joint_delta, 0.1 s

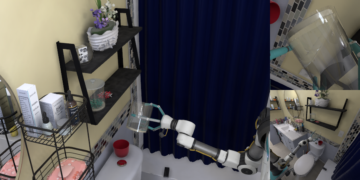R joints 5 20 2 106 -21 -26 36, 703 -441 1092, 98 -22 0, 1 3 100, 144, tips 0 -67 199, 86 50 198, -60 36 198. Torso joints 429. Base. Camera 217 1018 2079, 29 -83 -47, -95 -31 -4

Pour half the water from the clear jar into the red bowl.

R520431513405500598508485t500517501i477486507m507508501
